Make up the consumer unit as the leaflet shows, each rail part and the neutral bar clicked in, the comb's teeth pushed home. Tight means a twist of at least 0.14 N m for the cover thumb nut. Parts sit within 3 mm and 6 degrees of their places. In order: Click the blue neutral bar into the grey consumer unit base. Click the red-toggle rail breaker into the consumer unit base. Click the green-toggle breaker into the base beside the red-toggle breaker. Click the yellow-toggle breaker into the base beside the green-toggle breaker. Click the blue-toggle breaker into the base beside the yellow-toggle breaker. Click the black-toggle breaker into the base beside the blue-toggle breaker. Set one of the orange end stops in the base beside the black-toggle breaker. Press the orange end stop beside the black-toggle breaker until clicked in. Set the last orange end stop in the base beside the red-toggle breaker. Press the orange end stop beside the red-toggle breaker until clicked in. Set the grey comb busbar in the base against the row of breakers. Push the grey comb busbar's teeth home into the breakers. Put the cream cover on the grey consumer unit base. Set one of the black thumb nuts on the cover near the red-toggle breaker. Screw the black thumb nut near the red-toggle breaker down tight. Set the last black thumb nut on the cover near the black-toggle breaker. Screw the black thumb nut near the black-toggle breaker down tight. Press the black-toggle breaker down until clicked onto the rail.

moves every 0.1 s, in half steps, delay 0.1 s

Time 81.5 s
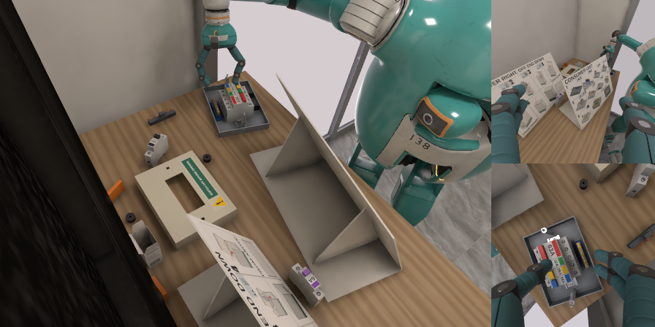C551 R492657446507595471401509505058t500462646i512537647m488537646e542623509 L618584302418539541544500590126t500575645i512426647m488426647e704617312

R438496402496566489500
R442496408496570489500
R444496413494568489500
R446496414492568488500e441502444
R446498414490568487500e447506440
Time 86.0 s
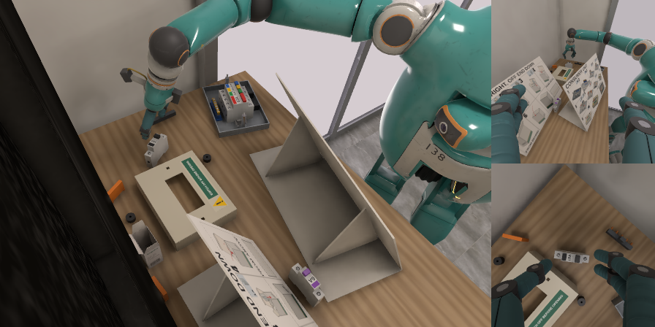C551 R455655403471595512519494598059t500462646i512537647m488538646e513605459 L606584294428539557562500578126t500575645i512426647m488426647e692617286

R496526497
R496544499502498500500
R496556499
R496552499
R496536501e502524498
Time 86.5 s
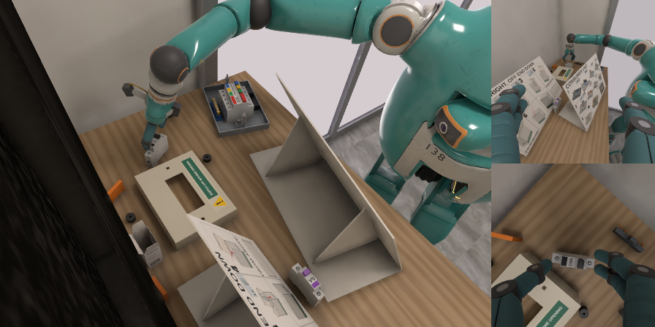C551 R454666403471595512518493598059t500462646i512537647m488538646e513609458 L606584294428539557562500578126t500575645i512426647m488426647e692617286

R498524502
R498514502
hold
R500502500
Rt500504500i500496500m500496500
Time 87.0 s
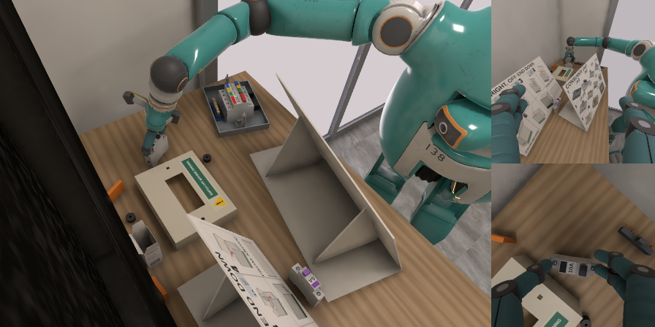C551 R453670403471595512518493598059t500462646i512537647m488538646e513613457 L606584294428539557562500578126t500575645i512426647m488426647e692617285

Rt500512500i500488500m500488500
Rt500512500i500488500
Rt500502500i500499500m500499500
Rt500503499i500498499m500498500
Rt500508497i500496498m500494498
Rt500515496i500488497m500488498
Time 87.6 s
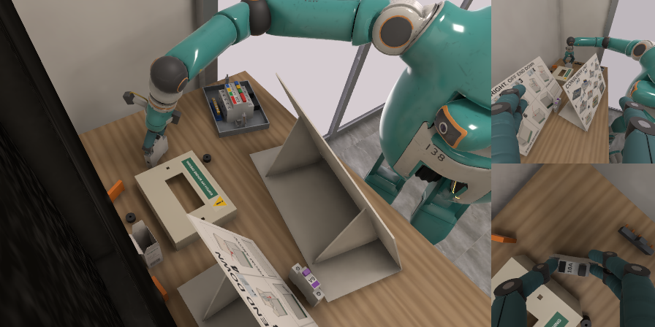C551 R453670403471595512518493598042t500470645i512529647m488530647e513613457 L606584294428539557562500578126t500575645i512426647m488426647e692617285

hold
Rm500488498
Ri500496500m500485497
hold
R500498500t500511497i500498500m500484496
R502482500
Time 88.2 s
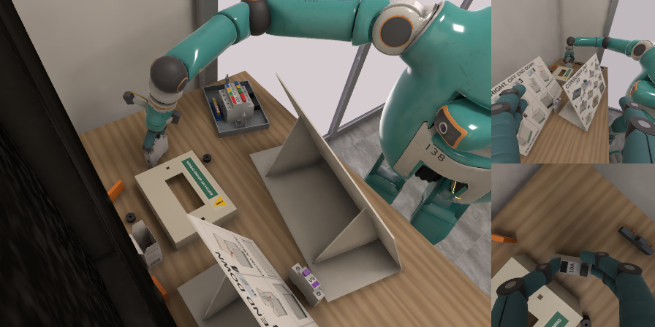C551 R453670403471595512518493598032t500475645i512517644m488531647e513613457 L606584294428539557562500578126t500575645i512426647m488426647e692617285

R502460500498502502500
R508434501487508504500
R517420505475514503500
R522424514473518503500e520452555
R524438523477518502500e521466549
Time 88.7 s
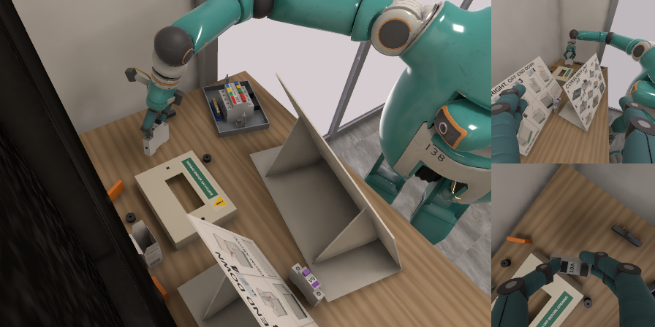C551 R456655404469595503525506597031t500475645i512516644m488531647e515605463 L606584294428539557562500578126t500575645i512426647m488426647e692617285

R523452527482516501500e522484545
R524456533485518501500e526504548
R531462549488522500500
R537464562488524500500
R547470582492530499500
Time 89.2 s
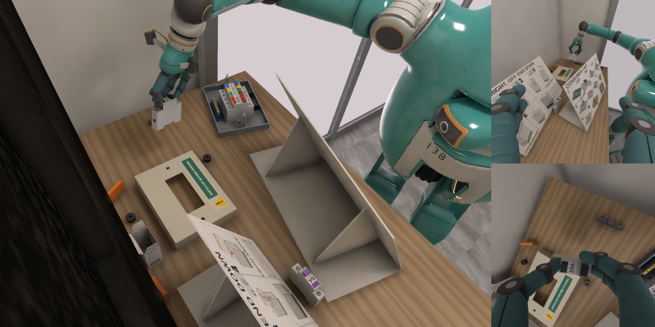C551 R464643414468594493542521588031t500475645i512516644m488531647e522603477 L606584294428539558562500578126t500575645i512426647m488426647e692616286

R557482596499534496500e548530560 Le500500498
R560496601505534493500e553492563
R562506601512534490500e557460566
R565514598514534488500e558454560
R567520596517532487500e552476547
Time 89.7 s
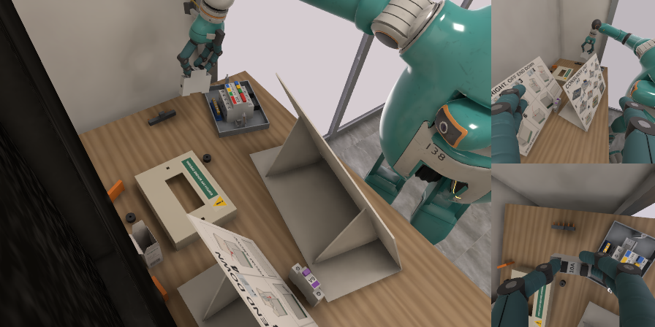C551 R480640441472596506569516571031t500475645i512516644m488531647e536606494 L606584294428539557562500578126t500575645i512426647m488426647e692616286

R568524594519530485500e546498535
R563522585519528485500
R558522572519522487500
R543524553514516490500
R523546529507510493500
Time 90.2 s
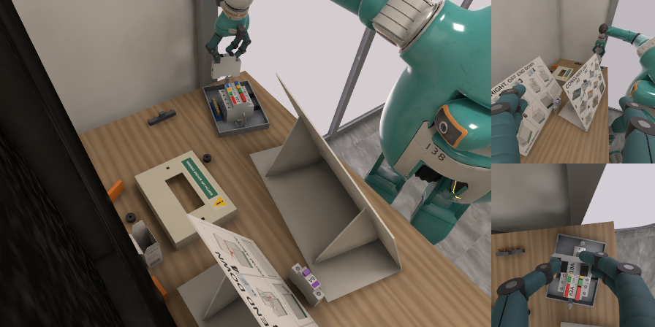C551 R497646464487595527585497552031t500475645i512516644m488531647e549604505 L606584294428539557562500578126t500575645i512426647m488426647e692617286

R507566507
R500564500
R498550500
R500526498500500500500
hold
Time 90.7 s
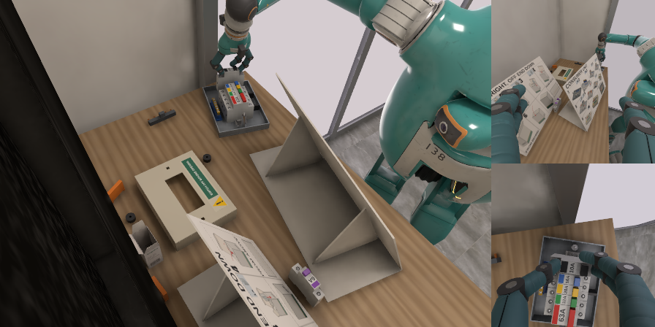C551 R499661467490595529587493550031t500475645i512516644m488531647e553607507 L606584294428539557562500578126t500575645i512426647m488426647e692616286

hold
R498498500
R498500500
R497508493501500496500
R496516489501498492500
R498518489
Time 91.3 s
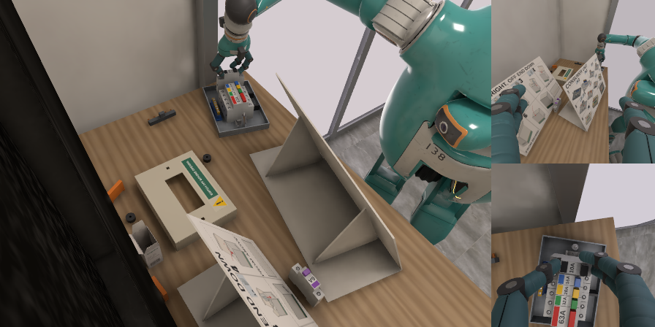C551 R499662466492595530586492550031t500475645i512516644m488531647e551608506 L607584294428539557562500578126t500575645i512426647m488426647e692616286

R501516492
R503512494
R503510496
R500510498
R500510498
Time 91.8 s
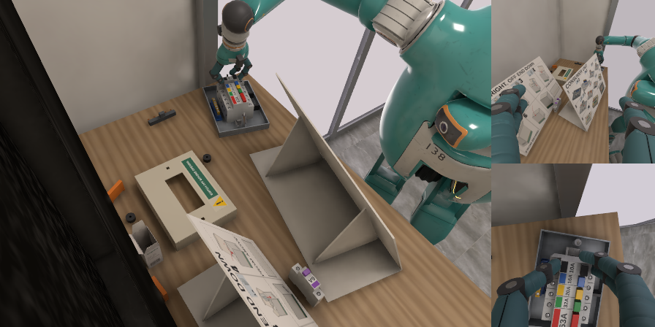C551 R499666464493595530586490550031t500475645i512516644m488531647e549608505 L606584294428539557562500578126t500575645i512426647m488426647e692616286

R500512500
R500514500t500510498m500483496
R500514500
R500518500
R500522502t500509498m500484497
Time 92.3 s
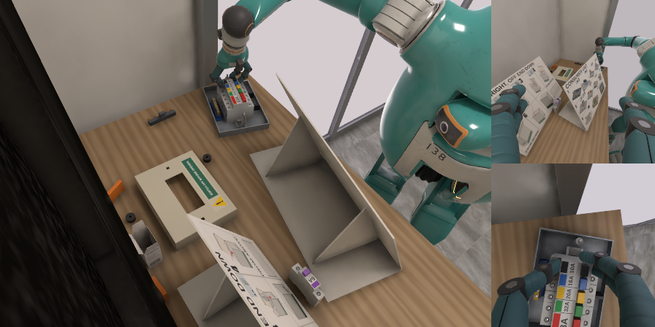C551 R499669464493595530586490551031t500476645i512516644m488531647e549609505 L607584294428539557562500578126t500575645i512426647m488426647e692616286

R500524502
Rt500510497m500485498
hold
R501512504
R501502504
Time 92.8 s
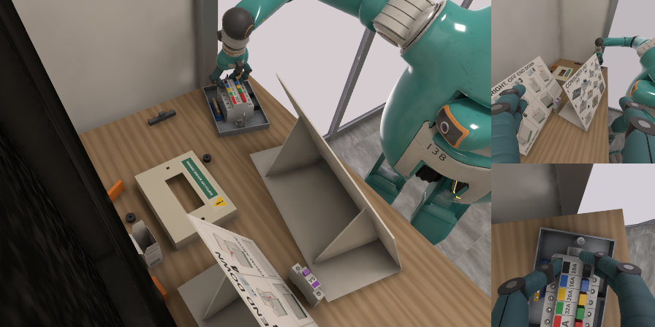C551 R499670464493595530586491551030t500478643i512516644m488533647e549609505 L607584294428539558562500578126t500575645i512426647m488426647e692617286

R502498502
R502496502
hold
hold
Rt500508498m500489498
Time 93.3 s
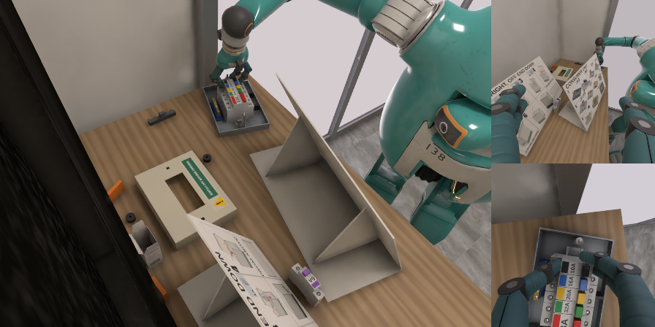C551 R499669464494595530586490550031t500476644i512516644m488532647e549609505 L606584294428539557562500578126t500575645i512426647m488426647e692617286

Rt500503499m500496499
Rt500499500i500501500m500501500
Rt500498500i500502500m500502500
Rt500497500i500504500m500503500
Rt500496500i500505500m500504500
Rt500492500i500513501m500506499
Rt500493501i500513502m500502500
Ri500511502m500498500
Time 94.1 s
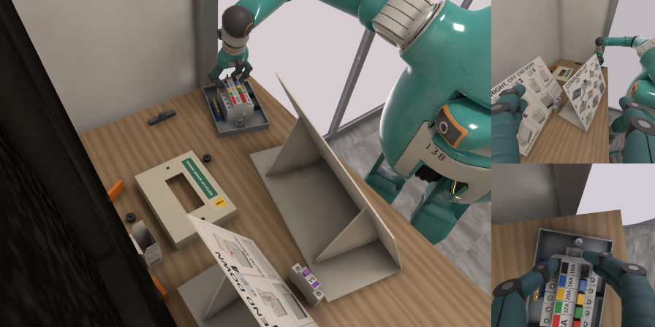C551 R499669464493595530586490550045t500469645i512524645m488538647e549609505 L606584294428539557562500578126t500575645i512426647m488426647e692616286

Rm500496500
R500496500i500503501
R500478498
R501460494
R498446489500498500500
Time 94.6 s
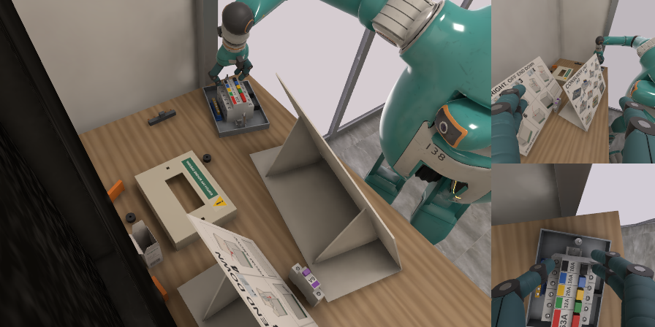C551 R499666464493595530586490550051t500466646i512533647m488535647e549608505 L606584294428539557562500578126t500575645i512426647m488426647e692616286

R493442484496492499500t500504500i500496500m500495500
R477462461490476498500t500512500i500488500m500488500
R460486433484458497500t500512500i500488500m500487500
R447494413480444498500t500502500i500498500m500498500
R443492402478438500500t500506499i500495499m500495499
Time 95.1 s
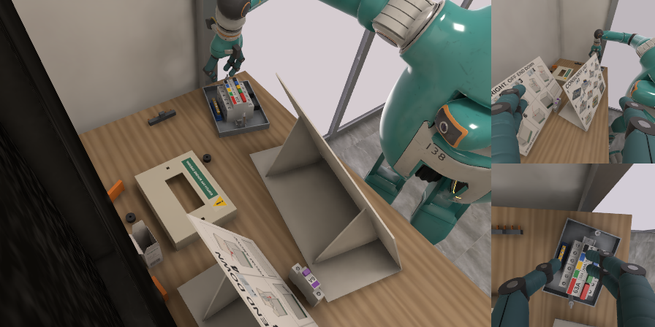C551 R492656452489598519571494570031t500476646i512524647m488524647e544605502 L606584294428539557562500578126t500575645i512426647m488426647e692616286

R442490399475434501500t500502499i500498499m500498499
R444488400475434505500t500508498i500493498m500493498
R444488400476434508500t500510497i500492498m500491498
R443490402478434510500t500500501i500500501m500499500
R441492403479434514500t500503500i500498500m500497500
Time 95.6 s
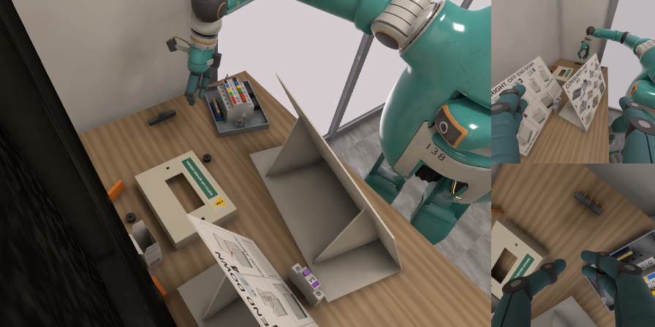C551 R477653423484598488516514598017t500483643i512518645m488518645e532604491 L606584294428539557562500578126t500575645i512426647m488426647e692616286

R438494407478436518500t500495502i500503501m500503501
R438500411480438521500i500501501
R436506417481440523500m500502501
R439512427485448524500
R443520436487454524500
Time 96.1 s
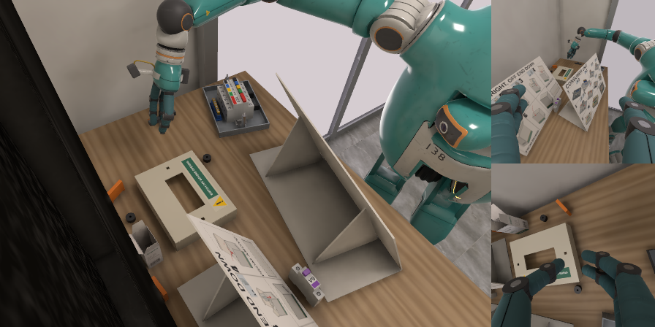C551 R459653398483591461456528585024t500479645i512520647m488520646e522602477 L606584294428540557562500578126t500575645i512426647m488426647e692616286

R443530438491454527500
R438538439494456529500
R436548439500456535500
R438554441505456538500
R452546452506464532500
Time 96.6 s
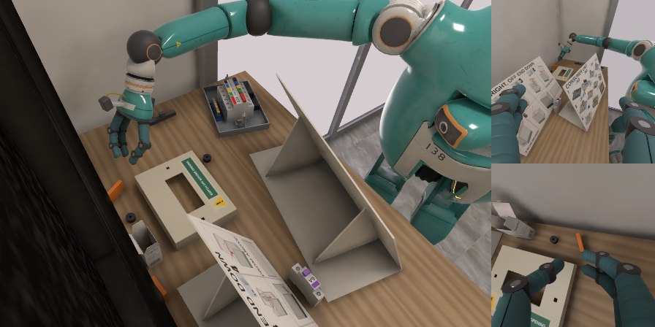C551 R442662381479583449418514556024t500479645i512520647m488520647e514614459 L606584294428540557562500578126t500575645i512426647m488426647e692616286

R467532469506476522500
R484518487504488513500
hold
hold
hold
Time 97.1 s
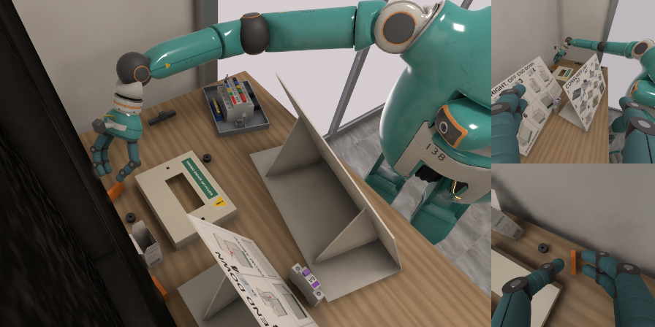C551 R436668375475582448409500542024t500479645i512520647m488520647e512620448 L606584294428539557562500578126t500575645i512426647m488426647e692616286

hold
hold
R500516498502504498500
R499534494
R498552491500504500500
R498556491
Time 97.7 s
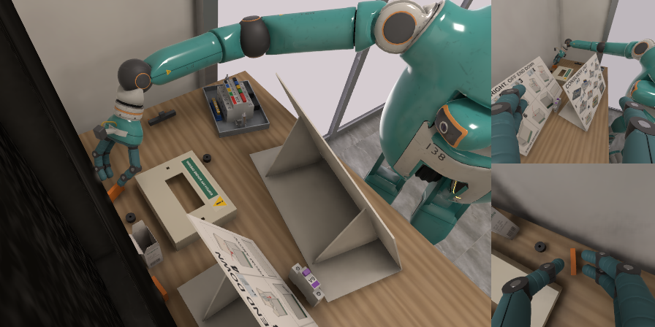C551 R436673374475582449410500544024t500479645i512520647m488520647e513622446 L606584294428539557562500578126t500575645i512426647m488426647e692616286

R499542496
R499520496
R498508498
hold
hold
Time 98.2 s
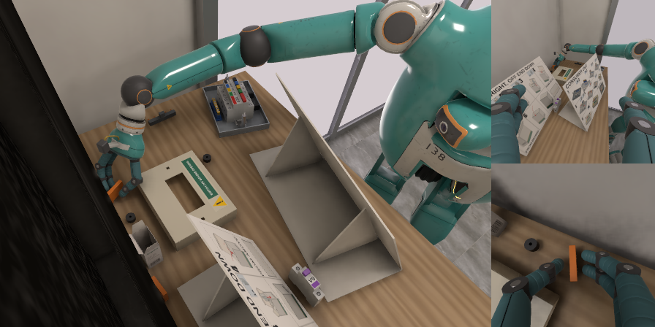C551 R436681373474582449411500545024t500479645i512520647m488520647e513626443 L606584294428539557562500578126t500575645i512426647m488426647e692616286

Rt500504500i500495500m500496500
Rt500505500m500495500
Ri500494500m500495500
Rt500505500i500494500m500495500
Rt500505500i500494500m500495500
Rt500505500i500494500m500495500
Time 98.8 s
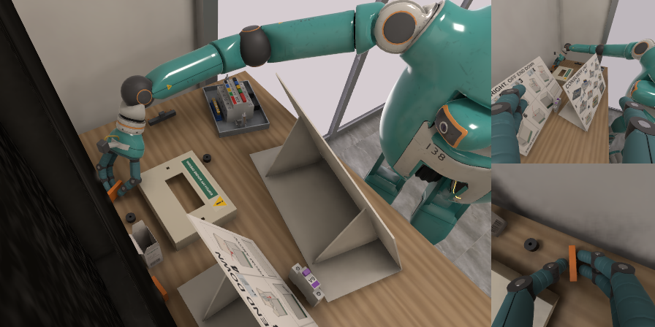C551 R436681373474582449411500545012t500485645i512513647m488515647e513626443 L606584294428539557562500578126t500575645i512426647m488426647e692616286

Rt500505500i500494500m500495500
Rt500499500i500499500m500495500
Rt500503499i500497499m500498499
Rt500508496i500493496m500495497
Rt500514494i500490495m500493496
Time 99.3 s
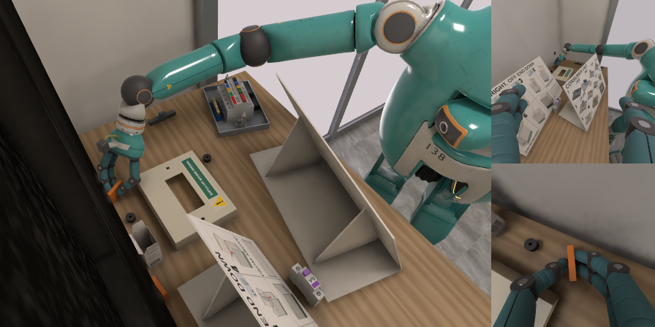C551 R436681373474582449411500545006t500487646i512510647m488511647e513626443 L606584294428539557562500578126t500575645i512426647m488426647e692616286

Rt500514494i500490495m500491496
hold
hold
R500478500
R502452500500502498500i500490496
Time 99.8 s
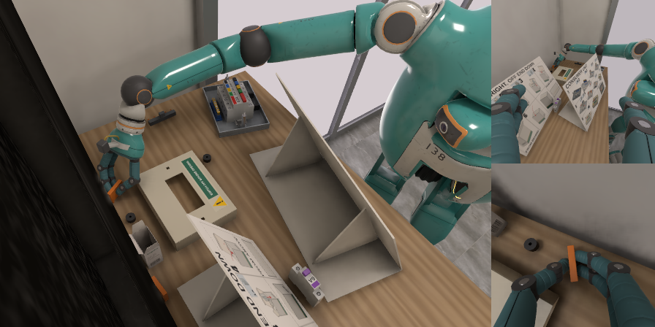C551 R436681373474582449411500545004t500489645i512509647m488510646e513626443 L606584294428539557562500578126t500575645i512426647m488426647e692616286

R506420503503516494500
R511402508506534491500e491450527
R517406517508548489500
R521422526510556490500
R520444536510564492500
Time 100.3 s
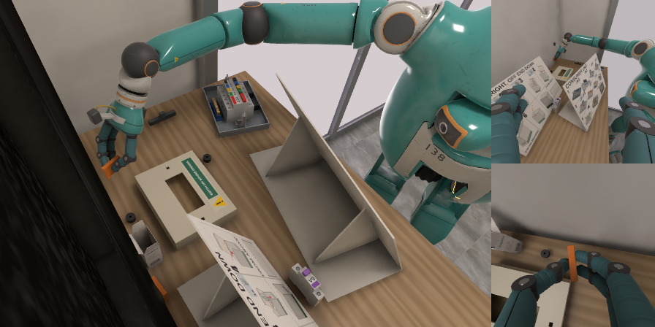C551 R438658376466586462428502569004t500489645i512509647m488510646e511615450 L606584294428539557562500578126t500575645i512426647m488426647e692617285

R518468542507570493500
R518490546505572497500
R520504546504572499500e502494509
R521520549504572501500e502508502
R521532551502572502500
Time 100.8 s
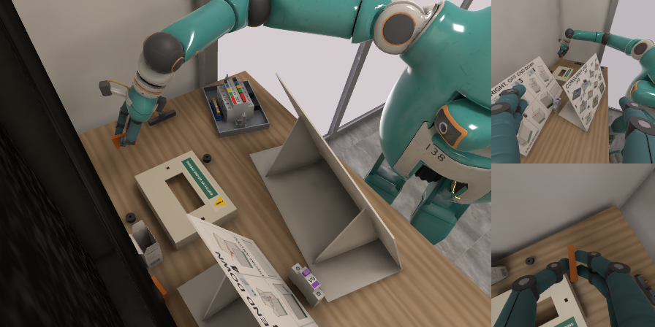C551 R444653389454589494485498599004t500489645i512509647m488511646e512606454 L606584294428539557562500578126t500575645i512426647m488426647e692617285

R522546553501572506500
R528554554502572509500
R533560553504570511500
R533562551504564511500
R529552540504548509500
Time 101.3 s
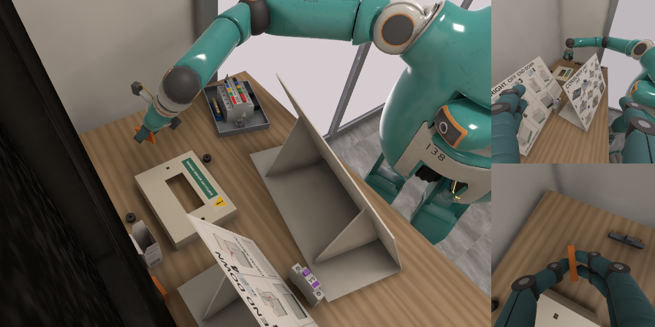C551 R451666405454584528550498587004t500489645i512509647m488511646e512612455 L606584294428539557562500578126t500575645i512426647m488426647e692617286

R521536526503532507500
R512518512501518504500
hold
hold
hold
hold
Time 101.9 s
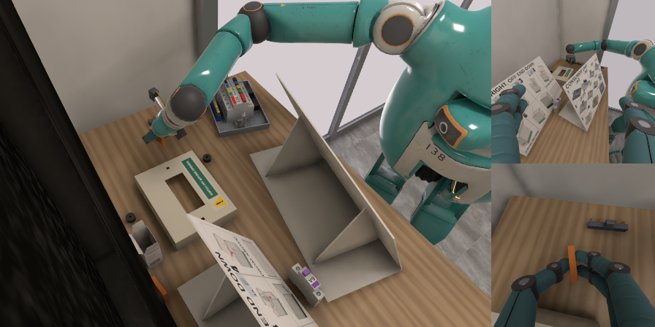C551 R455673410457582539567500574004t500489645i512509647m488510646e513617454 L606584294428539557562500578126t500575645i512426647m488426647e692617286

R500516500500506500500
R500530500500512500500
R500532500500510500500
R500526502
R500520500
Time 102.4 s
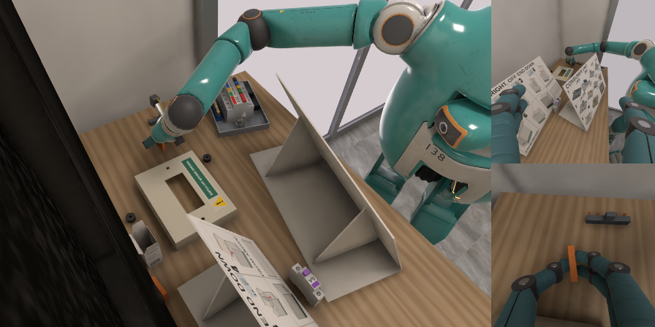C551 R455678410460582541572500570004t500489645i512509647m488510646e513620452 L606584294428539557562500578126t500575645i512426647m488426647e692617286

R500516500
R500510500
R500508500
hold
hold
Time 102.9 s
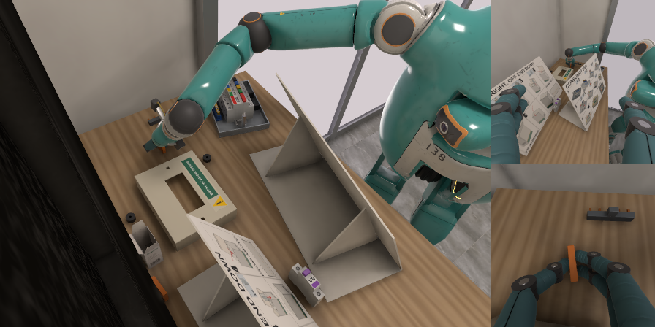C551 R455681410459581541572500570004t500489645i512509647m488511646e514622451 L607584294428539557562500578126t500575645i512426647m488426647e692617286

R498502500500500500500
hold
hold
R500502500
R500500500
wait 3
Rt500512495
Rt500506498i500495499m500496499
Rt500499500i500501500m500501500
Rt500498500i500502500m500502500
Rt500497500i500503500m500503500
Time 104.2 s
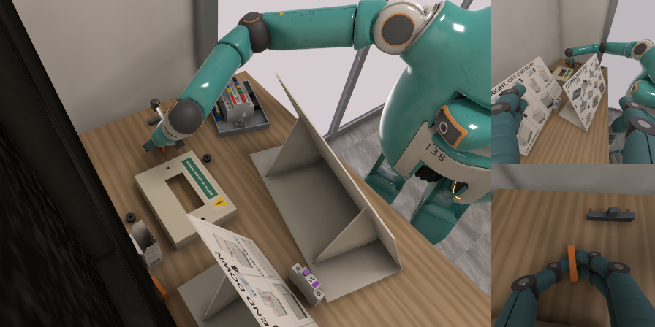C551 R455681410459581541572500570006t500488646i512510647m488512647e514622451 L607584294428539557562500578126t500575645i512426647m488426647e692617286

Rt500497500i500504500m500504500
Rt500495500i500506500m500504500
Rt500497500
Rt500498500
hold
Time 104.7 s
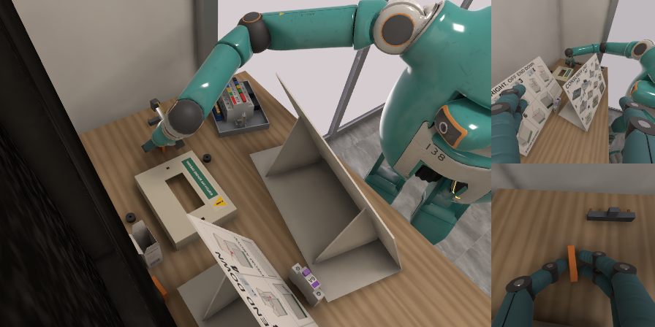C551 R455681410459581541572500570016t500483645i512516647m488516647e513622451 L606584294428539557562500578126t500575645i512426647m488426647e692617286

hold
R502492498
R505478497500500498500
R505458497500498498500
R504438501500496498500t500499500m500501500
R502446502498486489500t500491500i500509500m500509500
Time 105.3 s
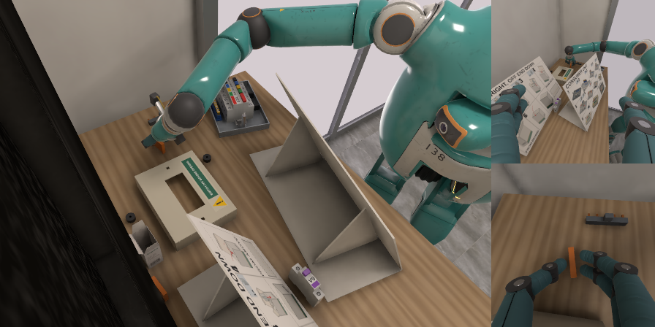C551 R456674410460582541571499571017t500482646i512517647m488516647e513619452 L606584294428539557562500578126t500575645i512426647m488426647e692617286

R501474504498470479500t500483500i500517500m500517500
R501494506499456473500t500481500i500519500m500519500
R501496506497446471500
R499494506495442471500m500508500
R499496506495442475500t500497500
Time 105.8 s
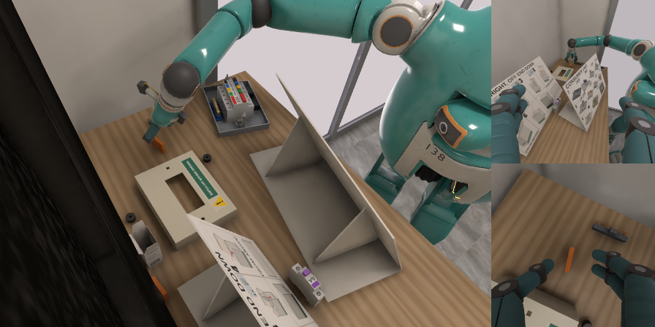C551 R456668411466591526539488591055t500463646i512535647m488535647e513609459 L606584294428539557562500578126t500575645i512426647m488426647e692617286

R499498506492440476500e510472530
R501496506492440480500
R501496506491438484500
R499496506488438486500e513488527
R499498506488440488500
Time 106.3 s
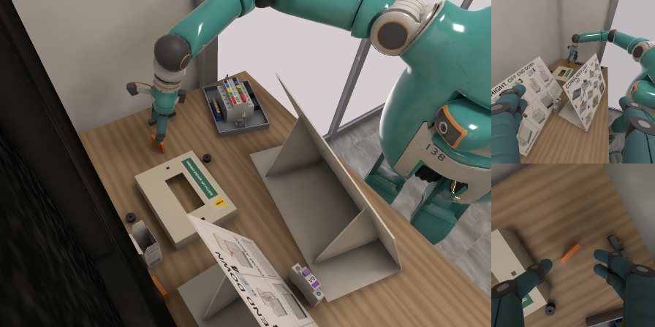C551 R456668412477597502481493598058t500462646i512537647m488537647e516601467 L606584294428539557562500578126t500575645i512426647m488426647e692617286

R501500506487442491500
R501498506489452496500
R501496506492468499500
R501498504496482499500
hold
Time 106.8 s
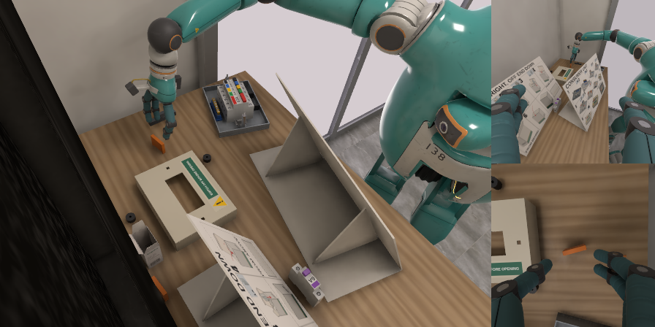C551 R457667413486598485442504581058t500462646i512537647m488537647e519601472 L606584294428539557562500578126t500575645i512426647m488426647e692617286

R500500500500498500500
hold
hold
R500510500
R498526500498502502500
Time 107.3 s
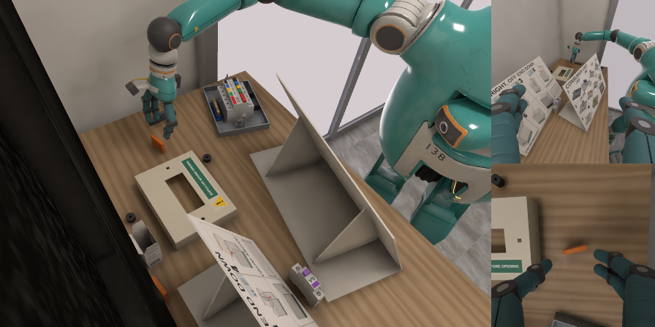C551 R457667413486598484440504580058t500462646i512537647m488537647e519601473 L606584294428539557562500578126t500575645i512426647m488426647e692617286

R498544498
R498556498
R496546497
R498528500
R500512500
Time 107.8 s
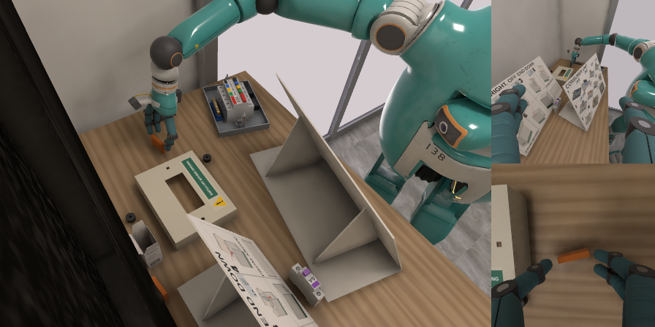C551 R456678413486598483441505580058t500462646i512537647m488537647e519607472 L606584294428539557562500578126t500575645i512426647m488426647e692617286

hold
hold
Rt500505500i500495500m500495500
Rt500510500m500490500
Rt500505500i500495500m500495500
Rt500505500i500494500m500495500
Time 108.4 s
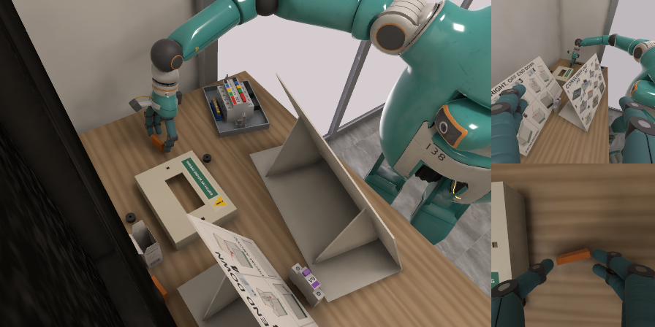C551 R456679413485598483441505580052t500465646i512534647m488534647e519608472 L606584294428539557562500578126t500575645i512426647m488426647e692616286

Rt500503500i500494500m500496500
Rt500504499i500498499m500497499
Rt500507499i500496499m500495499
Rt500509498i500495499m500495499
Rt500507498i500493498
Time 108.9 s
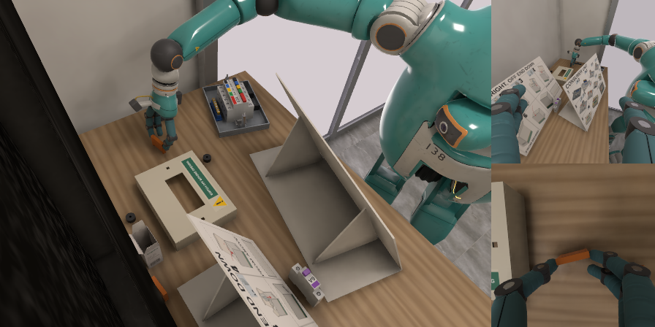C551 R456679413485598483441505580041t500471645i512530647m488527646e519608472 L606584294428539557562500578126t500575645i512426647m488426647e692617286

Rt500507498i500491498m500495499
Rt500506499i500492499
Rt500505499i500493499m500498500
Rt500504499m500501500
R500496500t500502500i500494499m500502501
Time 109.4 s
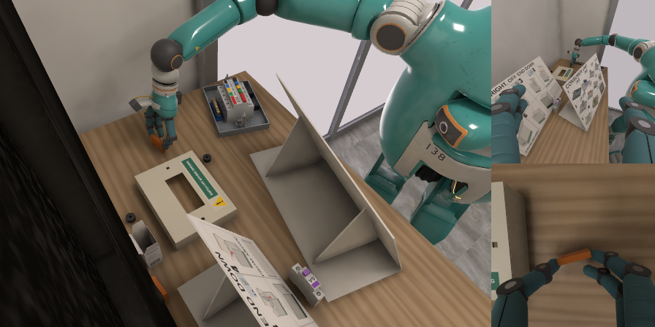C551 R456679413485598483441505580036t500473645i512531647m488522645e519608472 L606584294428539557562500578126t500575645i512426647m488426647e692616286

R500478500i500495499m500503501
R502456502t500501500
R506436509500496500500i500496499m500502500
R515426519502490500500m500502500e512454523 Le500502500
R525434529502484498500t500501500
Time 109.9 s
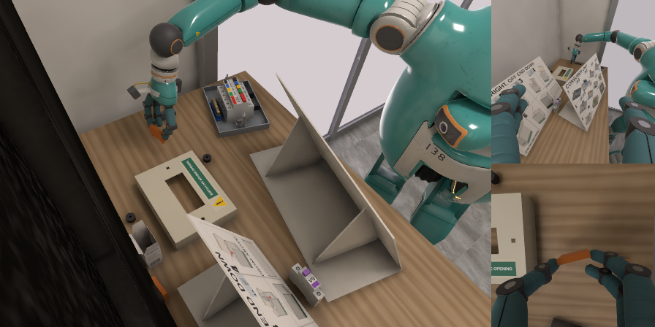C551 R457668414485597483439505579039t500472646i512531647m488525646e520602473 L606584294428539557562500578126t500575645i512426647m488426647e692616286

R531450541502478498500t500502499i500495499
R539456554502470498500t500504499i500493499m500498500
R548460568502464498500t500506499
R557462584502458498500t500507498i500492498m500496499
R566468594502452498500
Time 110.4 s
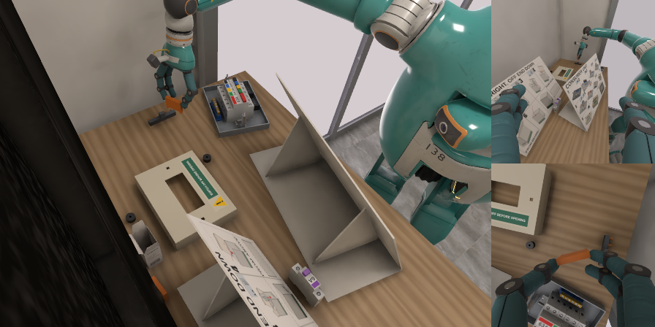C551 R468655429491598482420504560038t500472645i512530647m488524646e528600486 L606584294428539558562500578126t500575645i512426647m488426647e692617286

R571476599502448498500t500505499i500494499m500499500
R573484599502446498500t500503499i500495499m500501500
R572490601500446498500t500502500
R571498599498448498500m500502501
R564506590498452498500
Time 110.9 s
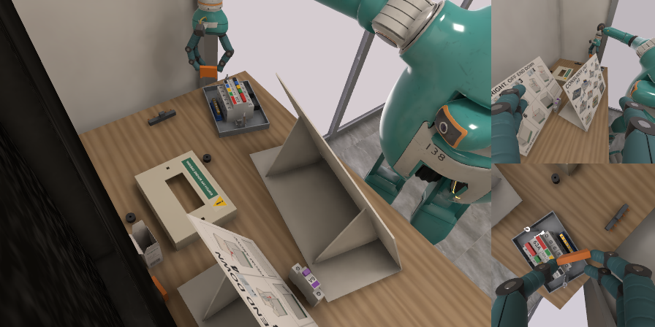C551 R488649457501598481401504515038t500472645i512531647m488523646e547609504 L606584294428539557562500578126t500575645i512426647m488426647e692617286

R553516573498460500500i500494499m500501500
R534538547498474500500i500495500
R516556521498488498500
R505558507500496498500
R500548502i500496499m500501500
